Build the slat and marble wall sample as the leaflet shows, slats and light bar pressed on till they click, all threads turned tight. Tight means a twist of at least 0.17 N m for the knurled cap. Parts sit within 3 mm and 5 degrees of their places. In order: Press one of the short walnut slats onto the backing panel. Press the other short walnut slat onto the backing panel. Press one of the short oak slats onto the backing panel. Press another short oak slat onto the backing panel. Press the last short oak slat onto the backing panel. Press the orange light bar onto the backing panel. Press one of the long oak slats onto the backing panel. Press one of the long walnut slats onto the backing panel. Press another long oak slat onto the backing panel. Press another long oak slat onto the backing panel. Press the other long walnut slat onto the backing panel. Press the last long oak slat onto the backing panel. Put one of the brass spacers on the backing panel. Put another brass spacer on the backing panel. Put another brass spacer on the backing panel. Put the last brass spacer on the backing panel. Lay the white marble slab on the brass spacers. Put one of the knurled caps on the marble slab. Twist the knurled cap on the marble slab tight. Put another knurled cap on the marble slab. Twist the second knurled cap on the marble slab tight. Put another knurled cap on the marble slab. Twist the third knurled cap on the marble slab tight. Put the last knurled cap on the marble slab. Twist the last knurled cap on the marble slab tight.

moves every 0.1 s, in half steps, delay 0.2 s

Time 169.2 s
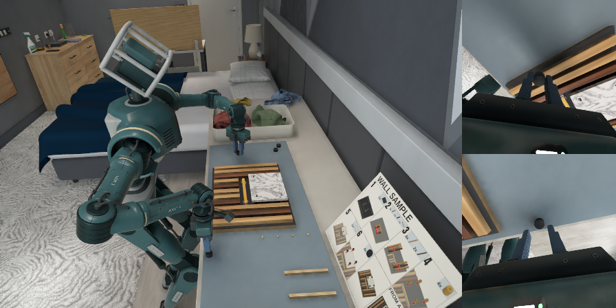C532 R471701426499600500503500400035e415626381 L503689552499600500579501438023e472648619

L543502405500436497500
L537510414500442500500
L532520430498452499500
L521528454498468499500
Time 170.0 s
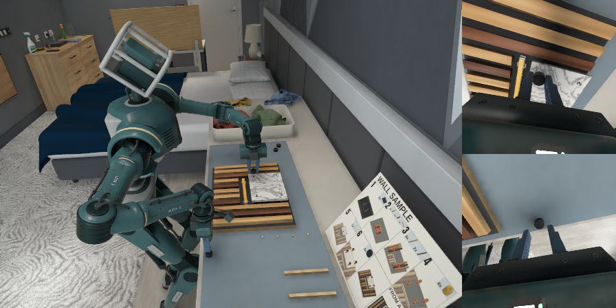C532 R471701426499600500503500400035e415626381 L516694520499600499600501508024e485651587

hold
L500504500
L500508500
L500508500
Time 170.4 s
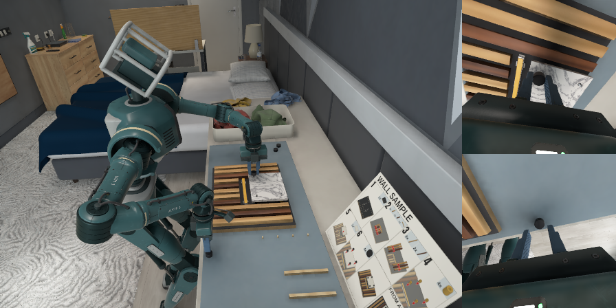C532 R471701426499600500503500400035e414626381 L516695519499600499600501508024e485652587

L502508501
L502510501
L500512500
hold
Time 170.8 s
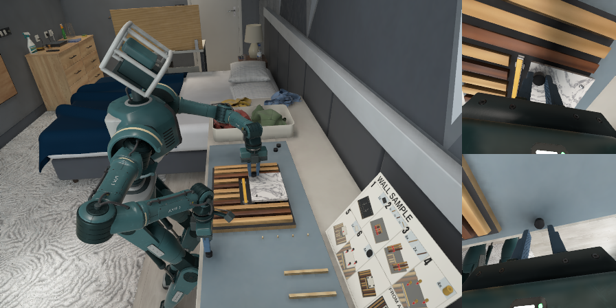C532 R471701426499600500503500400035e414626381 L517697520499600499600501508024e485653587

hold
hold
L500504500500548500500
L500504500500598500500
L500504500500618500500
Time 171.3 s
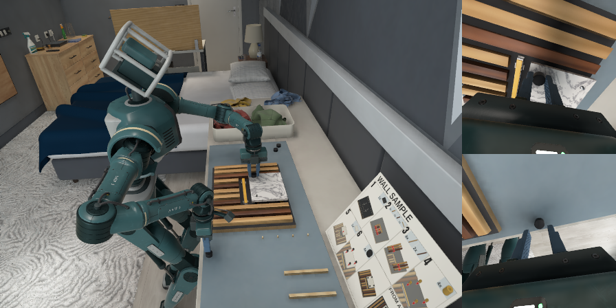C532 R471701426499600500503500400035e414626381 L517698520499600499600501508024e485653587

L500504500500622500500
L500504500500622500500
L499504502500620500500
L499504502500622500500
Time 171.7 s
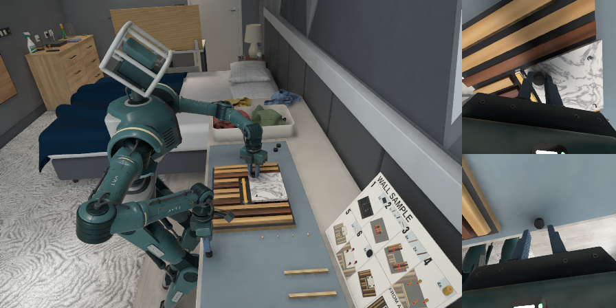C532 R471701426499600500503500400035e414626381 L517698519499600499576500435024e486650588

L499504502500622500500
L499504502498622499500
L499504502500622500500
L499504502500622500500
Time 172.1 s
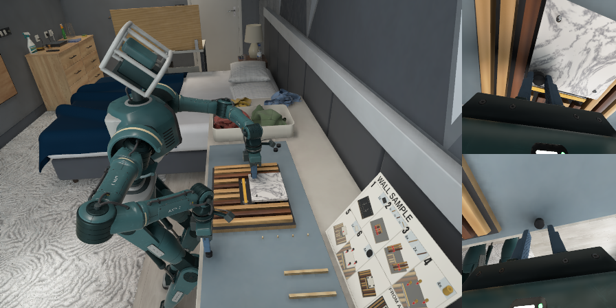C532 R471701426499600500503500400035e414626381 L517698519499600499499499400024e487646588

L500504503500622500500
L500504503500622500500
L500504503500620500500
L500504503500620500500
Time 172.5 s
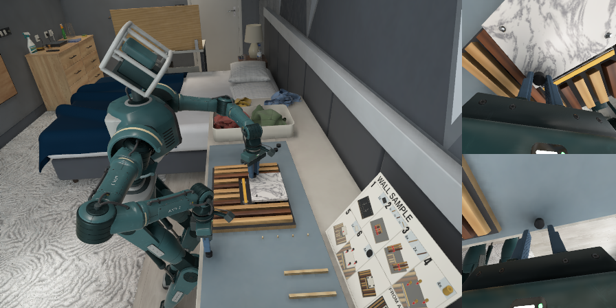C532 R471701426499600500503500400035e414626381 L517698519500600499421499438024e487643589

L500504503500622500500
L500504503501622498500
L500504503501620498500
L500504503500622500500
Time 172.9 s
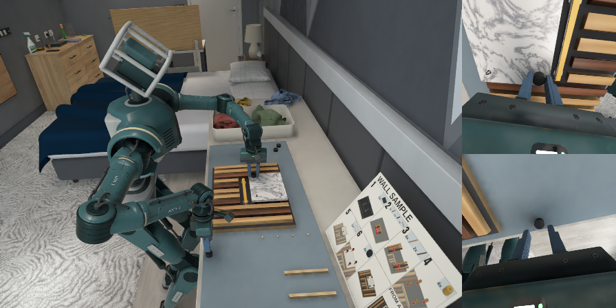C532 R471701426499600500503500400035e414626381 L517698519499600499402500521024e487641589

L502504504500622500500
L502504504500622500500
L502502504500622500500
L502502504500620500500
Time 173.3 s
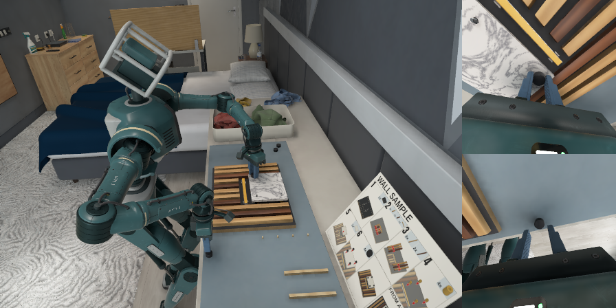C532 R471701426499600500503500400035e414626381 L516698519499600499455501589024e488639589

L500502503500620500500
L500502503498622499500
L500502503498614499510
L500502503500570500508
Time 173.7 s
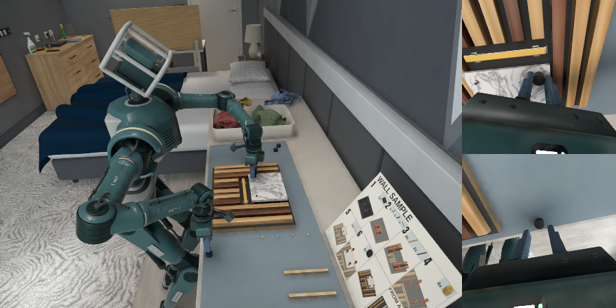C532 R471701426499600500503500400035e414626381 L516698519499600499540501592024e488637589

L500502503502526501500
hold
L500500500500500500500
hold
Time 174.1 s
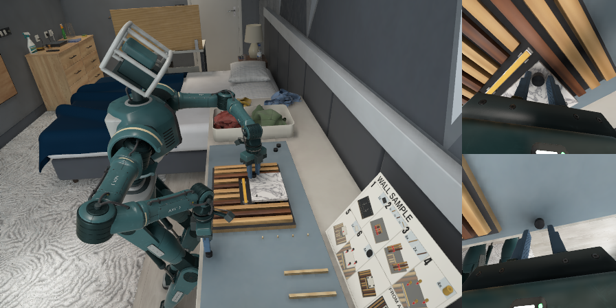C532 R471701426499600500503500400035e414626381 L517698520499600499582501558032e488636589

hold
L500500500500452500500
L500500500500402500500
L500500500500382500500
L501500498500380500500
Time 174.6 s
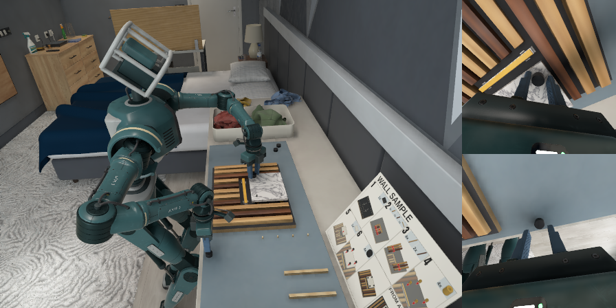C532 R471701426499600500503500400035e414626381 L517698520499600499566501575032e488637589

L500500497500378500500
L498500499500378500500
L500500500500380500500
L500500500500380500500
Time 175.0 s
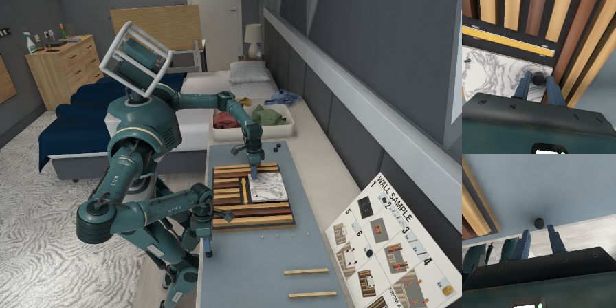C532 R471701426499600500503500400035e414626381 L517698519499600499483501599032e488638589

L500500500500380500500
L500500500500380500500
L501500498500380500500
L501500498500380500500
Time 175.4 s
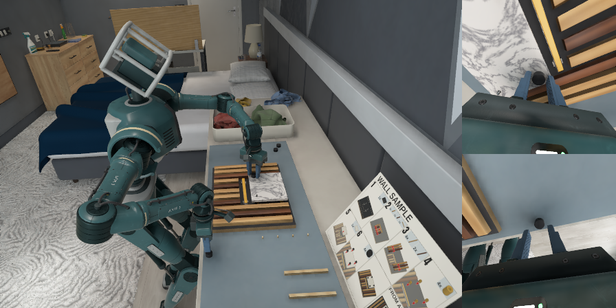C532 R471701426499600500503500400035e414626381 L517698519500600499413500549032e488640589

L500500500500380500500
L500500500500378500500
L498500499500380500500
L498500499500380500500
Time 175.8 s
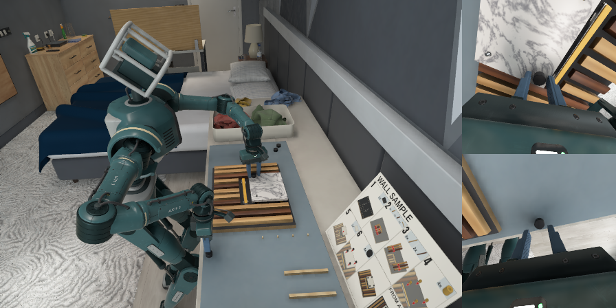C532 R471701426499600500503500400035e414626381 L517698519500600499407500464032e487642589

L500500500500380500500
L500500500500380500500
L501500498500380500500
L500500500500380500500
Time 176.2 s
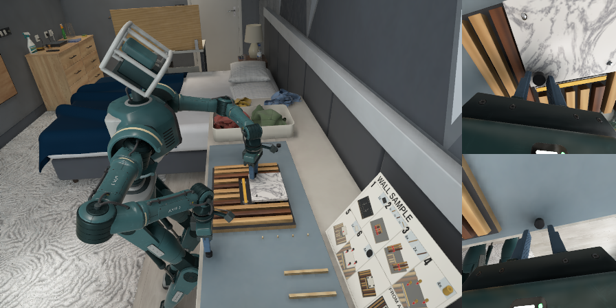C532 R471701426499600500503500400035e414626381 L517698519500600499470499405032e487644589

L500500500500380500500
L498502499500380500500
L500500497500380500500
L500500500500380500500
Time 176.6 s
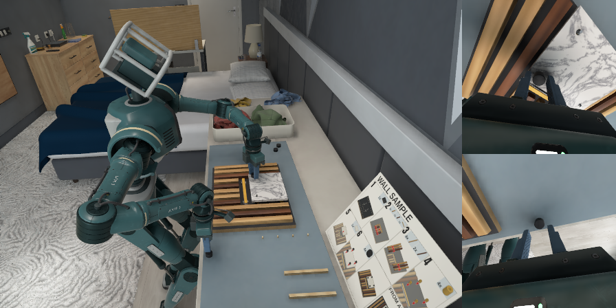C532 R471701426499600500503500400035e414626381 L517698519500600499555500416032e486647589

L500500500500380500500
L500500500500388500468
L498500499499428502500
L500500500500474500500
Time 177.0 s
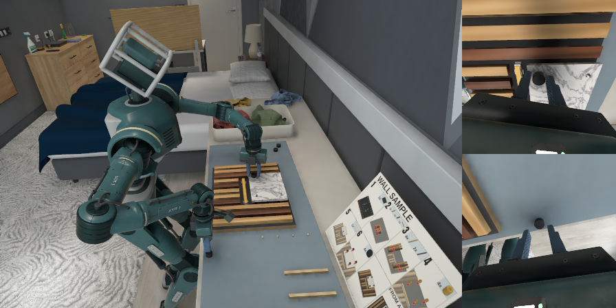C532 R471701426499600500503500400035e414626381 L516698519500600499599500489032e485650588

L500500500
hold
hold
L500500500500550500500
L500500500500598500500
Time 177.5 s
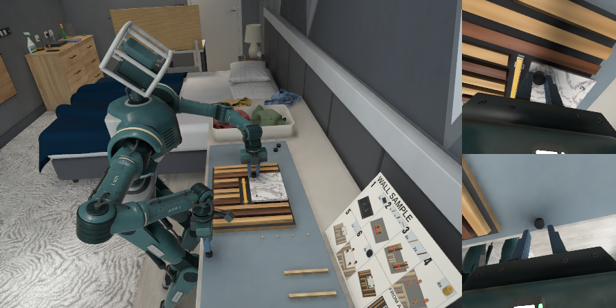C532 R471701426499600500503500400035e414626381 L517698519500600499599500510023e485652587

L500500500500618500500
L500500500500620500500
L502500501500622500500
L502500501500620500500
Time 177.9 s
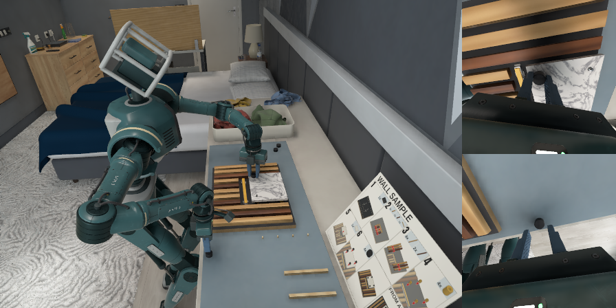C532 R471701426499600500503500400035e414626381 L516698519499600499589500455023e486649588

L503500500500620500500
L503500500500620500500
L503502500498620499500
L503502500498622499500
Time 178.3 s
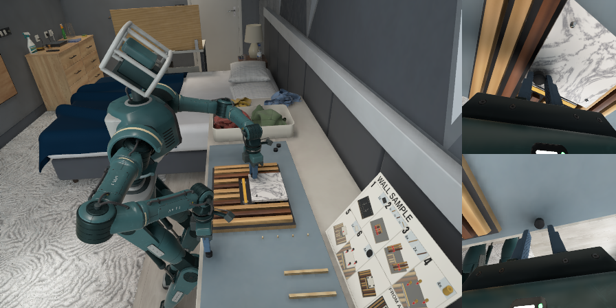C532 R471701426499600500503500400035e414626381 L516698519499600499521499402023e487646589

L503502497498622499500
L503502497498620499500
L503502497498620499500
L503502497498620499500
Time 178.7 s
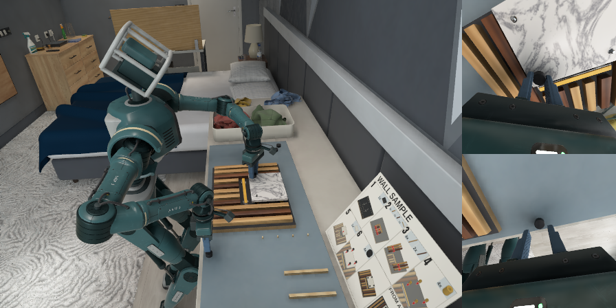C532 R471701426499600500503500400035e414626381 L516698519499600499437499423023e487643589

L501502496498622499500
L501502496498620499500
L500502497500622500500
L500502497500620500500
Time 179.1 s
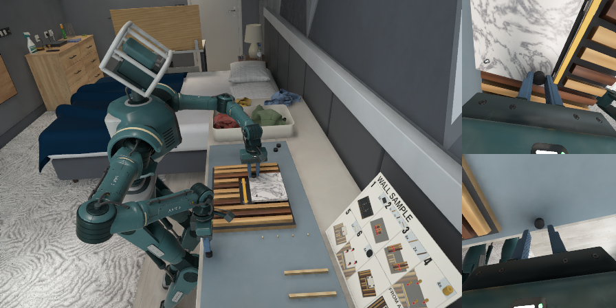C532 R471701427499600500503500400035e415626381 L517698520500600500400500500023e488641589

L500502497499622502500
L500502497499622502500
L498502499500620500500
L498502499500620500500
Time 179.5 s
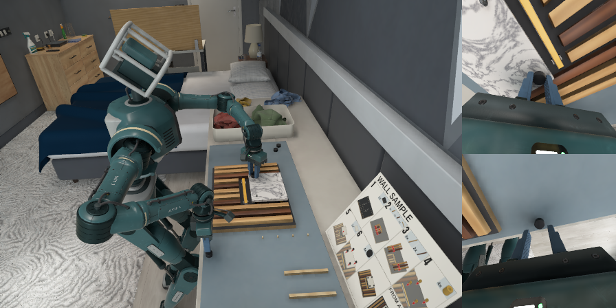C532 R471701426499600500503500400035e414626381 L517698519500600500437500578023e488639589

L498502499499622502500
L498502499499620502500
L497502500500620500500
L497502500500614500510
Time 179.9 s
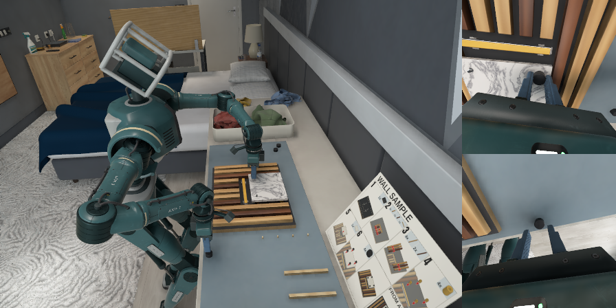C532 R471701426499600500503500400035e414626381 L517698519500600499521501598023e488637589

L499502502500572500509
L500500500500526500500
hold
hold
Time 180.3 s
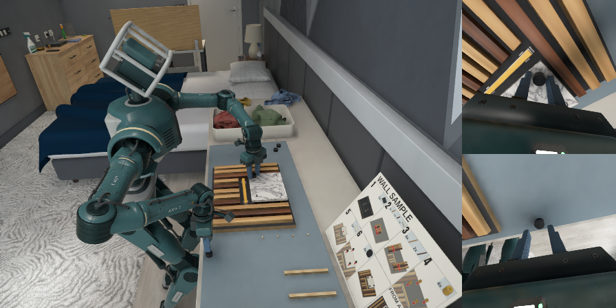C532 R471701426499600500503500400035e414626381 L516698519499600499582501557032e488636589

hold
L500500500500450500500
L500500500500402500500
L500500500500382500500
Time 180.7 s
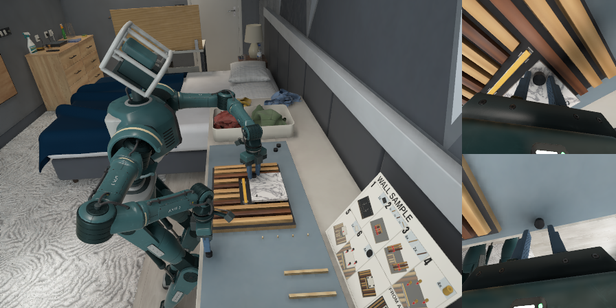C532 R471701426499600500503500400035e414626381 L517698519500600499580501559032e488636589

L502500501500380500500
L499500502500380500500
L500500500500378500500
L500500500500378500500
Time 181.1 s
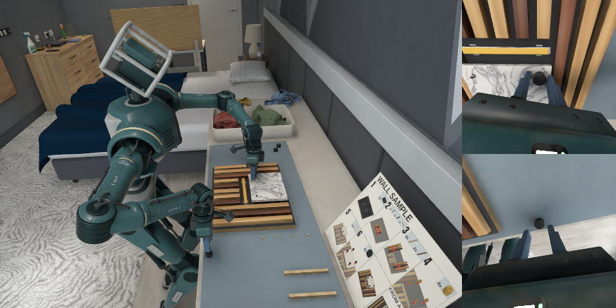C532 R471701426499600500503500400035e414626381 L517698519500600499507501600032e488637589

L500500500500380500500
L500500500500380500500
L500500500500378500500
L500500500500378500500
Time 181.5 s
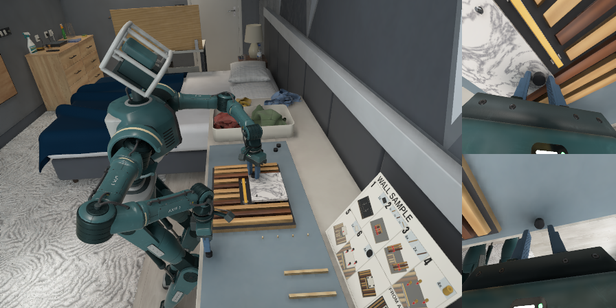C532 R471701426499600500503500400035e414626381 L517698519500600499427500568032e488639589

L500502500500380500500
L500500500500380500500
L500500500500380500500
L500500500500380500500
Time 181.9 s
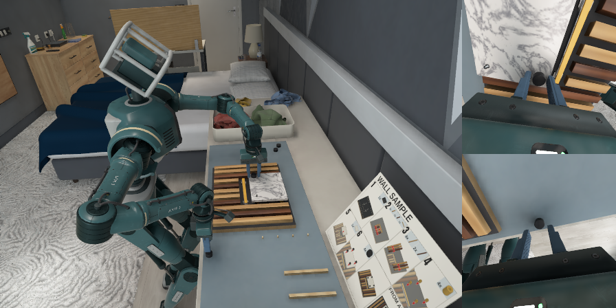C532 R471701426499600500503500400035e414626381 L517698519499600499401499486032e488641589

L500500500500380500500
L500500500500380500500
L500500500500380500500
L500500500500380500500e496520499
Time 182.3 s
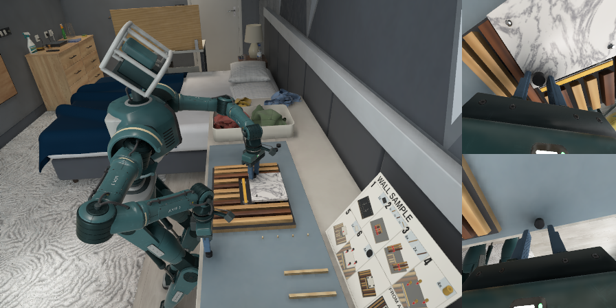C532 R471701426499600500503500400035e414626381 L517698519499600499449499414032e487643589

L498500499500378500500
L498500499502378501500
L501500498502380501500
L501500498500380500500
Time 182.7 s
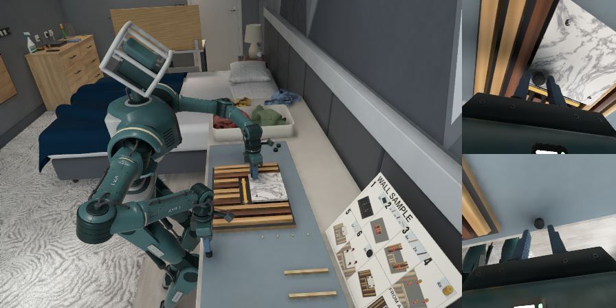C532 R471701426499600500503500400035e414626381 L516698519500600499535499406032e486647589

L500500500500380500500
L500500500500380500500
L500500500500388500468
L500502500500428500500
